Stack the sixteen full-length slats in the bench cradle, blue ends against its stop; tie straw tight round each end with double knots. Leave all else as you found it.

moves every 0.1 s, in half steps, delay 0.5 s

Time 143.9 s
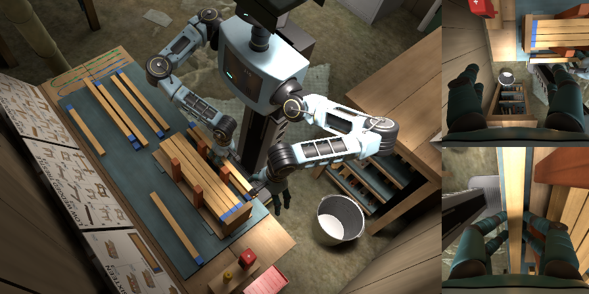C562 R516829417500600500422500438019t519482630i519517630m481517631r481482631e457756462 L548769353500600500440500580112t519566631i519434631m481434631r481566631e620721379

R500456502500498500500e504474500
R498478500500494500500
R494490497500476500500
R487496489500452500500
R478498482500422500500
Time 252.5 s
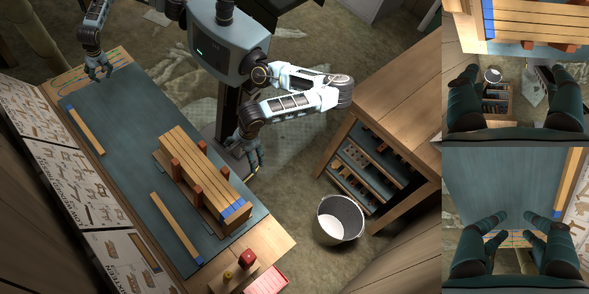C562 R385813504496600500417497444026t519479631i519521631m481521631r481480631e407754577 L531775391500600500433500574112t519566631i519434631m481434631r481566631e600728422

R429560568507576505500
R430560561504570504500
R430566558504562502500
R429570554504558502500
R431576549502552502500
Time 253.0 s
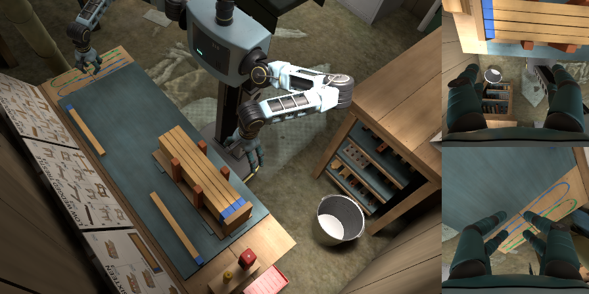C562 R369824522495600507401494511026t519479631i519521631m481521631r481480631e410756583 L531775391500600500433500574112t519566631i519434631m481434631r481566631e600728422

R434576545502546502500
R445566536502536502500
R458552526500526502500
R475532515500516502500
hold
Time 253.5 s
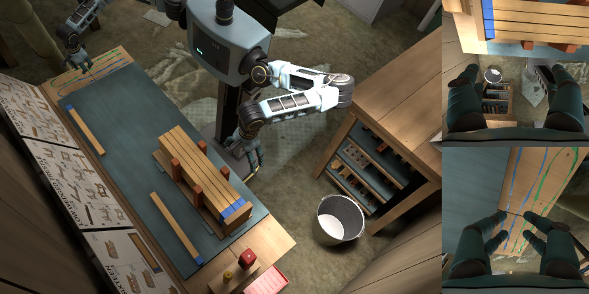C562 R355837534499599512418492556026t519479631i519521631m481521631r481480631e407758578 L531775391500600500433500574112t519566631i519434631m481434631r481566631e600728422

R496504502
hold
hold
hold
Rt500504501i500497501
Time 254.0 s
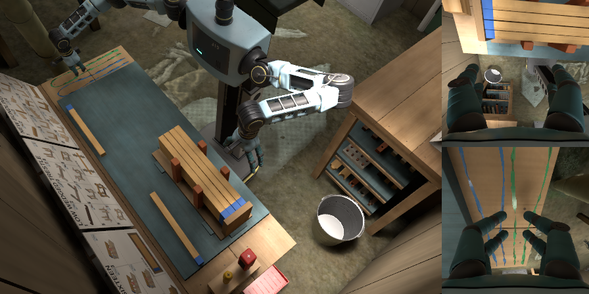C562 R344850542503599513435492575026t519479631i519521631m481521631r481480631e403763568 L530775391500600500433500574112t519566631i519434631m481434631r481566631e600728422

hold
Rt500504501
Rt500506500i500497500
Rt500507499i500496500
Rt500507499i500496500
Rt500507499i500496500
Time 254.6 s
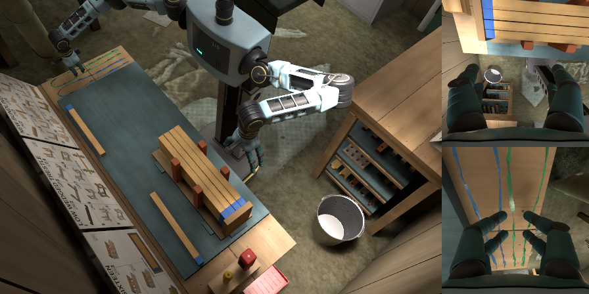C562 R343851542502599513435491576023t519481632i519520631m481521631r481480631e403763567 L531775391500600500433500574112t519566631i519434631m481434631r481566631e600728422

Ri500495499
Ri500495499
Ri500495499
Ri500495499
Ri500496499
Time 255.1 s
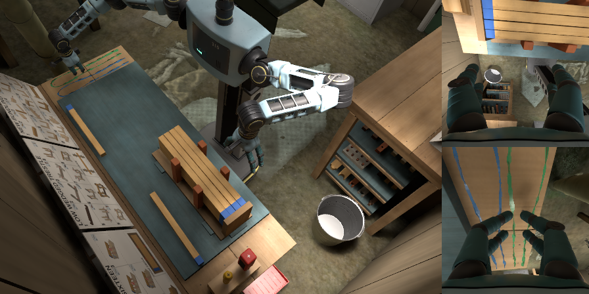C562 R343851542502599513435491576009t519490631i519515632m481521631r481480631e403763567 L531775391500600500433500574112t519566631i519434631m481434631r481566631e600728422

hold
hold
hold
hold
R504498498
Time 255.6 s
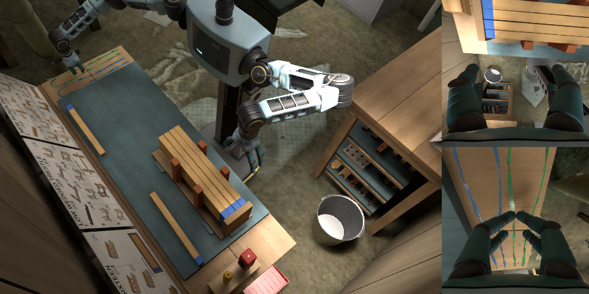C562 R343851542502599513435491576000t519493631i519508631m481521631r481480631e403763567 L531775391500600500433500574112t519566631i519434631m481434631r481566631e600728422

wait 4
R502506500
R504514500
R504526500
R504530500
R504530500
R502524500
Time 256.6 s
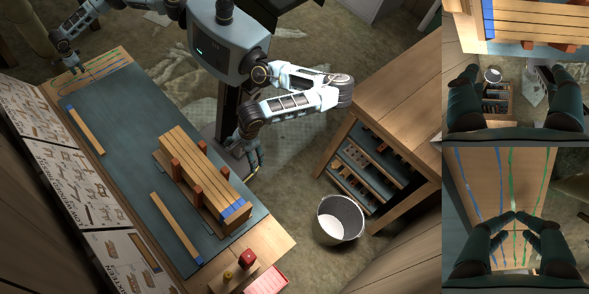C562 R343851541502599513435491576000t519493631i519508630m481521631r481480631e403763567 L531775391500600500433500574112t519566631i519434631m481434631r481566631e600728422

R502518500
R502512502
hold
R502504502
Rt499500499
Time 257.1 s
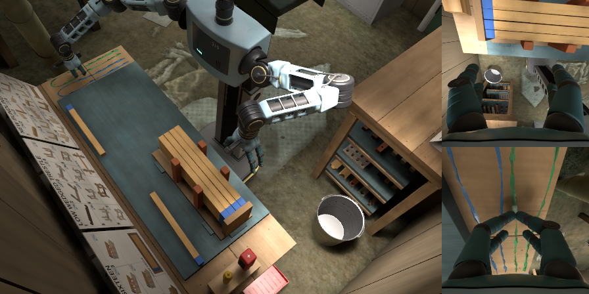C562 R344856541503599513435491576000t519493631i519508630m481521631r481480631e403766565 L531775391500600500433500574112t519566631i519434631m481434631r481566631e600728422

hold
Rt499499500
hold
R505500506
R511500509t500498502
R522500518e502484520
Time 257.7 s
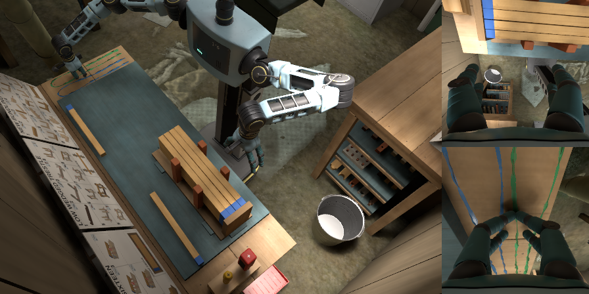C562 R344858541502599513435491576000t519494630i519508630m481521631r481480631e403767564 L531775391500600500433500574112t519566631i519434631m481434631r481566631e600728422

R533502529500500498500t501499502e510480535
R546502541500500496500e515482551
R560502554499502494500
R569502563497502494500t499498501
R577502568497502494500t498497500
R582502574497502494500t498497499
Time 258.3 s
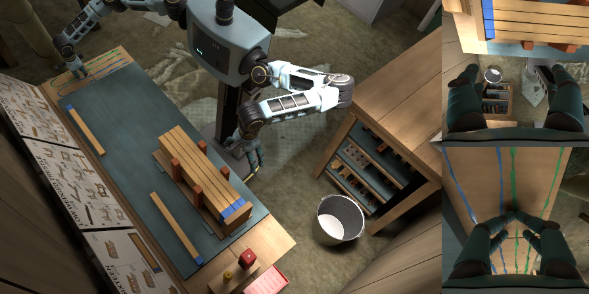C562 R346858543502599513435491576000t519493631i519508630m481521631r481480631e403765567 L531775391500600500433500574112t519566631i519434631m481434631r481566631e600728422

R588502577499502492500t498497499
R588502577499502492500
R588500577497502492500t499499500
R586500574t501501501
R582500570497502494500t502503501
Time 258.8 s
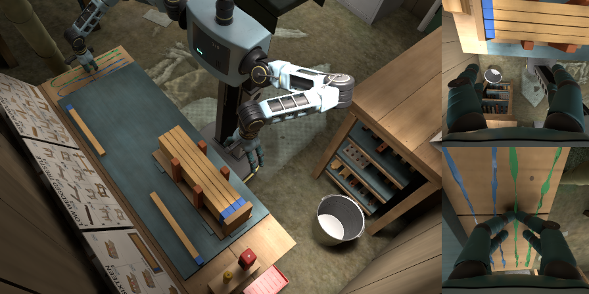C562 R357858553504599512436494576000t519493631i519508631m481521631r481480631e408762580 L531775391500600500433500574112t519566631i519434631m481434631r481566631e600728422

R573500563497502494500t503504501e553484549
R564500556t503504501e548486541
R553502545499502494500e539490532
R540502534t501500500e528494521
R527502523t498498499
